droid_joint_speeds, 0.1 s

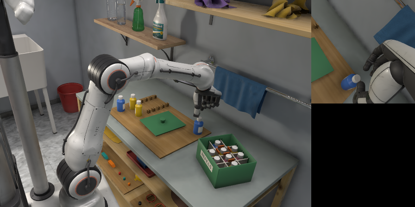R joints -8 15 93 11 46 -49, 689 162 131, 0 0 -100, 85 53 0, 19, tips 24 38 155, 24 95 157, 9 62 105, -14 58 93, -30 56 84. Torso joints 343. Base. Camera -40 -658 787, 44 75 -50, 88 -48 4

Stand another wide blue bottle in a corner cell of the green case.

[0.02, 0.00, 0.00, 0.01, 0.01, -0.03, 0.86, 0.000, 0.000, 0.000, 0.000, 0.000, 0.000, 0.000, 0.000, 0.000, 0.000, 0.000, 0.000, 0.000, 0.000, 0.000, 0.000, 0.000, 0.000, 0.00]
